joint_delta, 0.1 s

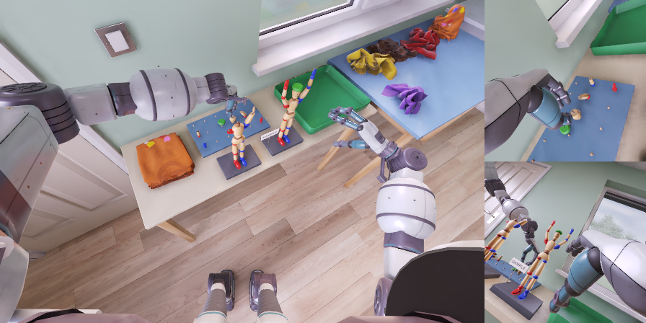R joints 9 21 21 88 116 -70 -89, 591 -353 895, 56 66 -50, 33 38 87, 119, tips 21 -14 152, 30 130 154, 6 130 154. L joints 77 32 -94 88 33 -53 68, 762 57 817, 1 0 -100, -99 14 -1, 21, tips 21 -37 153, 33 -78 155, 9 -79 154. Torso joints 547. Base. Camera 121 0 1508, 47 0 -88, 1 -100 0

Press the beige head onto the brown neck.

Rt500500500i500500500m500500500 L495495502496493495509505t500504500i500497500m500497500 B500500500
